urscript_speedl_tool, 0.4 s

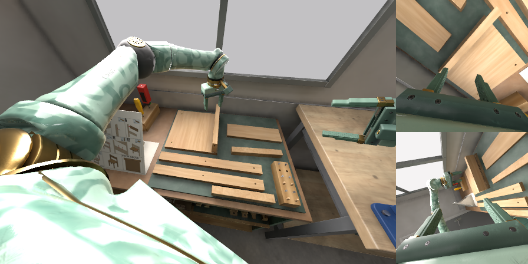R 385 264 273, -78 37 51, 31 93 -20, 98. L 75 416 529, 2 100 2, -94 3 -34, 64. Base. Head 33 49. Camera 613, 0 76 65, 100 0 0

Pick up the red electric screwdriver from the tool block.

speedl(in_tool([0.000, 0.000, 0.000, 0.00, 0.00, 0.00]), a=5) # right
rq_move(28) # right
speedl(in_tool([-0.065, 0.037, -0.102, 0.04, -0.03, -1.06]), a=5) # left
rq_move(106) # left
set_base([0.000, 0.000, 0.000])
set_head([0.00, 0.00])
